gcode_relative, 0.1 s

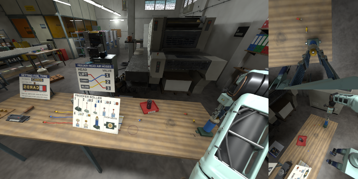R 494 -396 218, 0 0 -100, 15 -99 0, 29. Base. Camera 8 145 730, 82 9 -56, 11 -99 0

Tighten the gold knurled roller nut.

G91 G1 X0.0 Y0.0 Z0.0 A0.0 B0.0 C-3.0 S0.0
